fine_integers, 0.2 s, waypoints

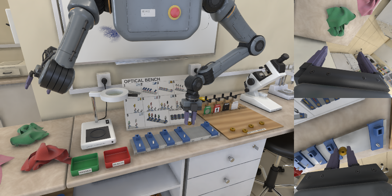R 5 -188 84, -8 5 -100, -5 -100 -5, 26. L 191 592 257, 0 57 -82, -48 72 50, 94. Base. Camera -766 142 562, 91 -13 -39, -14 -99 -2
467,-18815,8381,-30854,666,1241,2568,19101,59183,25687,-7050,27787,8676,9400,0,0,0

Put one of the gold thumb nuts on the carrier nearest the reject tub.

-999,-14663,8381,-30426,-4848,1009,0,19083,59185,25679,-7049,27793,8664,9400,-11,9,1
